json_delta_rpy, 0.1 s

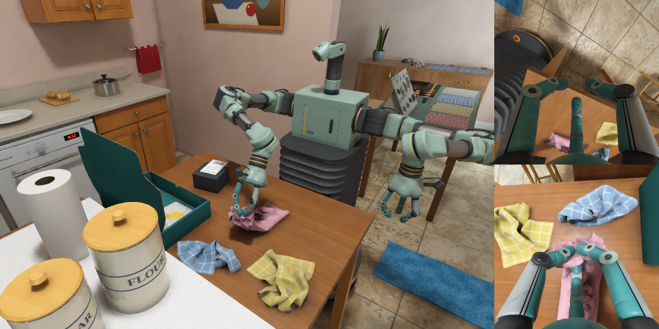R 642 4 117, 59 9 -80, -38 -84 -37, 9, tips 0 -11 148, 11 1 148, -12 7 145. L 372 400 120, 0 0 -100, 51 86 0, 30, tips 0 23 146, 20 -12 146, -20 -12 147. Base. Camera 1215 463 710, -69 -53 -50, -61 80 -1

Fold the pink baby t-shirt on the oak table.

{"right": {"position": {"x": -4.9, "y": -0.2, "z": 1.2}, "rotation": {"roll": -0.4, "pitch": -0.8, "yaw": 0.0}, "grip": 0.00}}
